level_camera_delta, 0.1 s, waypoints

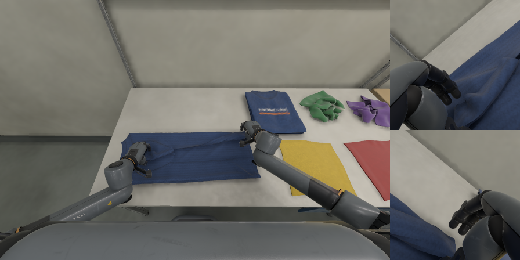R 261 641 423, 0 97 22, 0 -22 97, 44, tips 17 16 124, 26 77 125, 6 77 125, -15 77 121. L -232 641 299, 1 98 21, 0 21 -98, 44, tips 17 -16 124, 26 -77 125, 6 -77 124, -15 -77 121. Base. Head 0 55. Camera 1507, 0 82 57, 100 0 0

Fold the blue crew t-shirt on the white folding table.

R499499500500500500501t500500500i500501499m500501499r500500500 L500500500500500500501t500501500i500499500m500501500r500500500 B501500500 E502500
